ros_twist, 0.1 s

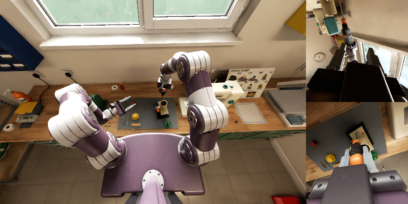R 485 -89 254, 2 0 -100, -19 -98 0, 30. L 394 146 263, 60 -80 -7, 76 54 35, 54. Base. Camera 10 0 889, 52 -1 -86, -2 -100 0

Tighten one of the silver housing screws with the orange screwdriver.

right_twist: {linear: {x: 0.007, y: 0.011, z: 0.000}, angular: {x: 0.03, y: 0.02, z: -2.18}}
right_gripper: {position: 0.000}
left_twist: {linear: {x: 0.000, y: 0.000, z: 0.000}, angular: {x: 0.00, y: 0.00, z: 0.00}}
left_gripper: {position: 0.054}
cmd_vel: {linear: {x: 0.000, y: 0.000}, angular: {z: 0.00}}
